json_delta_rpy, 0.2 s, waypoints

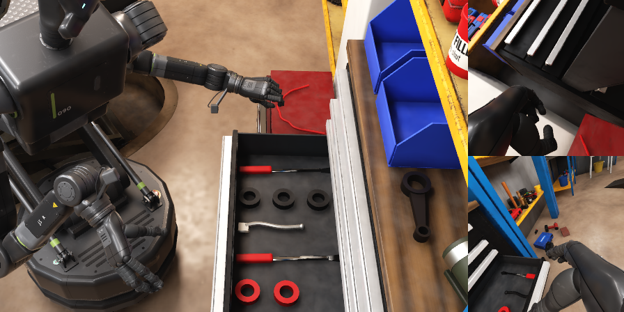R 557 -98 755, 51 61 -60, 71 -70 -10, 96, tips 15 -12 123, 21 106 124, 4 106 125, -13 107 122, -28 104 102. L 256 586 532, 50 58 -65, -77 -5 -64, 10, tips 18 -29 106, 18 -65 107, 6 -43 74, -10 -40 66, -22 -39 59. Camera 1092 -391 1740, -48 45 -75, 68 73 0

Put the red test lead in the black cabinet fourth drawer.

{"right": {"position": {"x": 0.2, "y": 0.1, "z": -0.1}, "rotation": {"roll": 0.0, "pitch": -0.1, "yaw": 0.0}}, "left": {"position": {"x": -26.7, "y": 24.2, "z": -23.9}, "rotation": {"roll": -11.3, "pitch": 3.7, "yaw": 15.7}, "thumb": {"thumb_x": 0.0, "thumb_y": 0.6, "thumb_z": -0.2}, "index": {"index_x": 0.6, "index_y": 0.2, "index_z": 0.1}, "middle": {"middle_x": 0.0, "middle_y": 0.1, "middle_z": 0.0}, "ring": {"ring_x": 0.4, "ring_y": 0.0, "ring_z": -0.2}, "little": {"little_x": 0.3, "little_y": 0.0, "little_z": -0.6}}}
